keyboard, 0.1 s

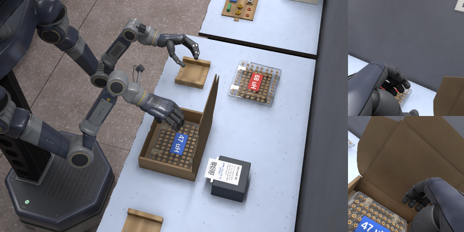R -16 1181 844, 30 95 -9, 91 -31 -27, 63, tips 15 0 124, 21 77 126, 4 78 125, -13 77 122, -28 79 110. L 47 1122 1075, 53 47 -70, -84 32 -43, 40, tips 15 -19 124, 21 -74 125, 4 -74 125, -13 -75 122, -27 -77 109. Base. Camera 1335, -1 81 59, 100 1 0

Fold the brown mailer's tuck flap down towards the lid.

R> d7 r22 s4 k1 l3 x10 thumb 0 -6 0 index 0 -2 1 middle 0 -4 1 ring 0 -3 0 little 0 -2 1 L> d7 r1 s3 k4 j1
